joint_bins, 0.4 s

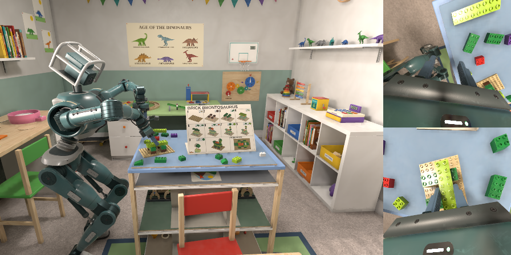R joints 108 30 -112 119 -112 60 -106, 454 -47 74, 45 19 -87, 39 -92 0, 30. L joints 123 66 -111 131 -74 89 -58, 328 251 131, -1 1 -100, 87 -50 -1, 54. Torso joints 256. Base. Camera 606 -1339 584, 5 95 -31, 100 -5 0

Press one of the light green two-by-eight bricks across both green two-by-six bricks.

132 128 128 130 128 128 131 98 128 129 128 128 128 128 130 126 129 128 128 128
